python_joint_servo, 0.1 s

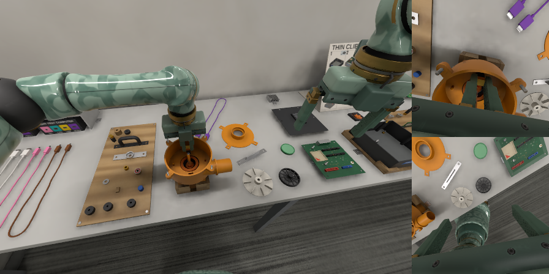R joints 133 60 -103 119 151 -118 108, 418 -267 1057, 0 0 -100, -17 -98 0, 110. L joints 101 22 -93 99 122 -104 120, 482 57 910, 1 -1 -100, 17 -99 1, 13. Torso joints 259. Base. Head 0 48. Camera 178 0 1292, 67 0 -74, 0 -100 0
right.servo_j([2.318, 1.040, -1.790, 2.078, 2.633, -2.058, 1.892])
right.gripper.move(0.110)
left.servo_j([1.763, 0.387, -1.627, 1.736, 2.127, -1.823, 2.090])
left.gripper.move(0.013)
torso.move(0.259)
base.move(0.000, 0.000, 0.000)
head.move(-0.001, 0.836)

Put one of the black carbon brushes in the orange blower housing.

right.servo_j([2.317, 1.038, -1.790, 2.073, 2.633, -2.058, 1.890])
left.servo_j([1.736, 0.387, -1.636, 1.733, 2.093, -1.807, 2.081])
left.gripper.move(0.000)
